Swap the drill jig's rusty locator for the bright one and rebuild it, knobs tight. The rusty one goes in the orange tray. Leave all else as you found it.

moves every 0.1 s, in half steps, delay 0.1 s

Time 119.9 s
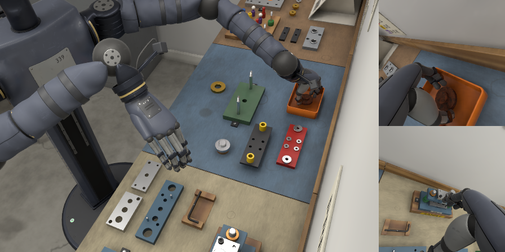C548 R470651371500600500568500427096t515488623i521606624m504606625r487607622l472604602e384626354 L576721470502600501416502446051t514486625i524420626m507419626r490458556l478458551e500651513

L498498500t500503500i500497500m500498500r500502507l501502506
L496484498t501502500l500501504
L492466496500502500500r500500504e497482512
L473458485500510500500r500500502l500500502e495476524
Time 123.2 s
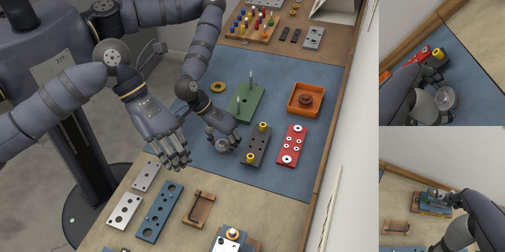C548 R471651371500600500568500427096t515488623i521606624m504606625r487607622l472604602e384627354 L501722426502600499409502541044t515484625i524425626m507425626r490459566l479460559e500650511

Lt500489498i499506499m500506498r500500499
Lt501478495i498511497m499511496r500500497l500500498
Lt502470492i498515496m499514495l501500497
Lt502471493r500500497
L498494500t502471493i499515497m500514496r500500497l501499498
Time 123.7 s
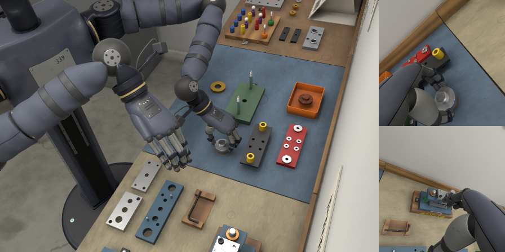C548 R471651371500600500568500427096t515488623i521606624m504606625r487607622l472604602e384627354 L501722426502600499409502541041t515482624i523427625m506426625r490459564l479460557e500650511

L498478500l501500498
L500460502t502475494i499513497m500512497r500500497l500500498
L507448516t502474493m500513496l500500498
L514442533r500499497l500500498
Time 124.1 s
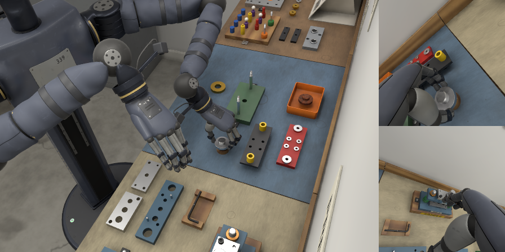C548 R471651371500600500568500427096t515488623i521606624m504606625r487607622l472604602e384627354 L502716426502600499409502541040t515482624i524427625m506426625r490460560l479460554e499648514

L523436553t502472493i498514497l500499498
L533432570t502471493i498515497m499514496r500499497l500499498
L538438580
L538444584t503471492r500499498l500499499
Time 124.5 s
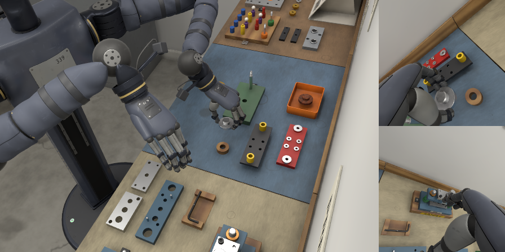C548 R471651371500600500568500427096t515488623i521606624m504606625r487607622l472604602e384627354 L507704437502600499409502541040t515482624i524427625m507426625r490459558l478459552e495645527

L540454588
L542466590
L542484590
L540504584
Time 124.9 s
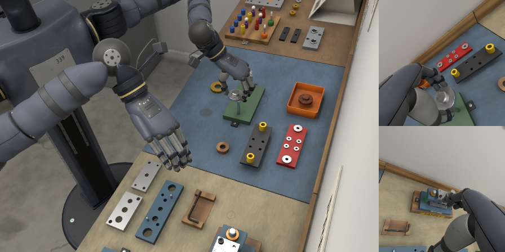C548 R470651371500600500568500427096t515488623i521606624m504606625r487607622l472604602e384627354 L515694456502600499409502541040t515482624i524427626m506426625r490458556l478458551e483646548

L533532570e450514546
L525556553e462512532
L516574533e481506515
L507578514e496500504
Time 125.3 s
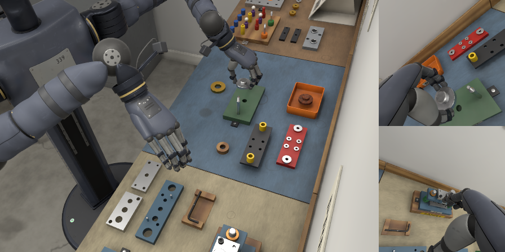C548 R470651371500600500568500427096t515488623i521606624m504606625r487607622l472604602e384627354 L523701472502600499409502541040t515482624i524427626m506426625r490458556l478458551e472649559

L502564506
L500542500
L498520500
L498504500
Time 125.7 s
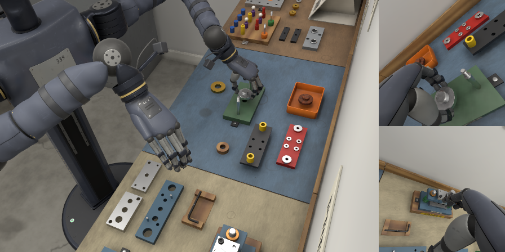C548 R471651371500600500568500427096t515488623i521606624m504606625r487607622l472604602e384626354 L524715474502600499409502541040t515482624i524427626m506426625r490458556l478458551e472649559

hold
hold
L498500500
L498504498
L498510500
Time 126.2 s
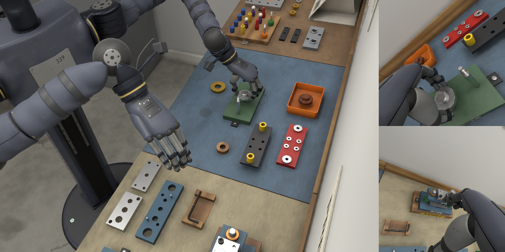C548 R471651371500600500568500427096t515488623i521606624m504606625r487607622l472604602e384627354 L524716474502600499409502541040t515482624i524427626m506426625r490458556l478458551e472649558

L498514500
L500514500
L500514500t502478495i499512497m500511497r500499500
L498510500t501493499i500504499m500504499r500499500
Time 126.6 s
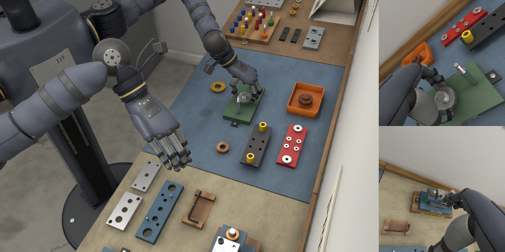C548 R471651371500600500568500427096t515488623i521606624m504606625r487607622l472604602e384627354 L524720474502600499409502541040t515482624i524427626m506426625r490458556l478458551e473649558

Lt500501500i500499500m500499500r500501500
L500500500t500502500i500498500m500498500r500501500
Lt500503500i500497500m500497500
Lt500504500i500496500m500496500
